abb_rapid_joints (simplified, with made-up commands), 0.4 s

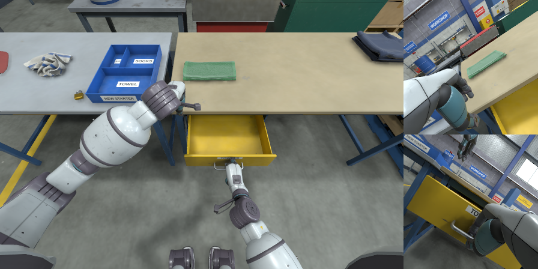R joints -9 16 -19 117 -51 -28 60, 461 -132 658, 51 0 -86, 86 0 51, 0, tips 21 50 152, 29 68 155, 6 69 155. L joints 50 34 -44 125 7 -87 53, 654 91 912, 19 0 -98, -98 -1 -19, 44, tips 22 -26 153, 30 -91 155, 6 -90 155. Torso joints 489. Base. Head 0 58. Camera 181 0 1440, 53 0 -85, 0 -100 0
T_ROB_R: MoveAbsJ [-8.8,15.6,-19.2,116.9,-51.1,-27.7,60.4], v10, fine, tool0;
T_ROB_R: g_MoveTo 0.0;
T_ROB_R: Set_thumb [21.4,49.9,152.0];
T_ROB_R: Set_index [29.1,68.1,155.3];
T_ROB_R: Set_middle [6.1,68.8,154.5];
T_ROB_L: MoveAbsJ [49.7,33.7,-44.0,125.2,7.4,-87.4,52.9], v10, fine, tool0;
T_ROB_L: g_MoveTo 44.2;
T_ROB_L: Set_thumb [21.8,-25.8,153.4];
T_ROB_L: Set_index [29.9,-90.6,154.9];
T_ROB_L: Set_middle [6.0,-90.1,154.6];
Set_torso [489.4];
Set_base [0.0,0.0,0.0];
Set_head [0.1,58.1];

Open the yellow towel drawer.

T_ROB_R: MoveAbsJ [-10.9,16.4,-19.6,118.7,-51.5,-28.6,60.7], v50, fine, tool0;
T_ROB_R: Set_thumb [23.5,75.8,140.9];
T_ROB_R: Set_index [28.7,42.4,143.4];
T_ROB_R: Set_middle [6.8,57.5,148.8];
T_ROB_L: MoveAbsJ [49.7,33.8,-43.9,125.5,7.4,-87.6,52.9], v10, fine, tool0;
T_ROB_L: g_MoveTo 44.5;
T_ROB_L: Set_thumb [21.6,-25.9,153.4];
T_ROB_L: Set_index [29.1,-90.8,154.9];
T_ROB_L: Set_middle [6.0,-90.3,154.6];
Set_head [0.2,58.1];
